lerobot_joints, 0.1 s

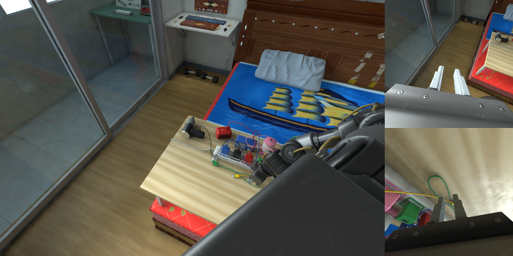R joints 7 75 -65 103 -18 -24 81, 286 -497 814, 25 5 -97, -19 98 0, 21. L joints 97 70 -116 117 -20 -13 78, 573 327 1147, 65 -44 -62, -66 -72 -19, 25. Torso joints 907. Base. Head -35 48. Camera 115 -45 1602, 55 -38 -74, -57 -82 0
{"right_j1.pos": 6.6, "right_j2.pos": 74.9, "right_j3.pos": -65.5, "right_j4.pos": 102.5, "right_j5.pos": -17.5, "right_j6.pos": -23.9, "right_j7.pos": 81.2, "right_grip.pos": 19, "left_j1.pos": 97.2, "left_j2.pos": 69.9, "left_j3.pos": -115.8, "left_j4.pos": 116.9, "left_j5.pos": -19.7, "left_j6.pos": -13.0, "left_j7.pos": 78.4, "left_grip.pos": 23, "t1.pos": 907.4, "forward.pos": 0.0, "left.pos": 0.0, "turn_left.pos": 0.0, "pan.pos": -35.0, "tilt.pos": 47.9}

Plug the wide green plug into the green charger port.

{"right_j1.pos": 7.2, "right_j2.pos": 72.2, "right_j3.pos": -66.2, "right_j4.pos": 99.1, "right_j5.pos": -17.0, "right_j6.pos": -23.4, "right_j7.pos": 79.9, "right_grip.pos": 19, "left_j1.pos": 97.2, "left_j2.pos": 69.9, "left_j3.pos": -115.7, "left_j4.pos": 116.9, "left_j5.pos": -19.8, "left_j6.pos": -13.0, "left_j7.pos": 78.4, "left_grip.pos": 23, "t1.pos": 907.2, "forward.pos": 0.0, "left.pos": 0.0, "turn_left.pos": 0.0, "pan.pos": -35.0, "tilt.pos": 47.9}
